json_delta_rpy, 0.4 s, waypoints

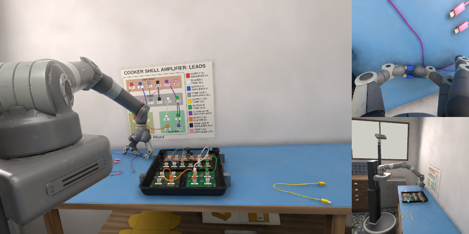R 695 313 6, 0 12 -99, 4 99 12, 21, tips 0 -25 158, 30 113 166, 0 19 161, -30 112 167. Base. Camera -128 -424 437, 85 50 -19, 49 -87 -8

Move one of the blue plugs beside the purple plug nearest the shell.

{"arm": {"position": {"x": 0.7, "y": 0.1, "z": -0.9}, "grip": 0.02, "thumb": {"thumb_x": 0.0, "thumb_y": 3.5, "thumb_z": -1.0}, "index": {"index_x": 0.0, "index_y": -3.0, "index_z": 2.0}, "middle": {"middle_x": 0.0, "middle_y": -5.8, "middle_z": -3.2}, "ring": {"ring_x": 0.0, "ring_y": -2.0, "ring_z": 1.2}}, "base": {"forward": -0.1, "left": 0.0, "turn_left": 0.1}}
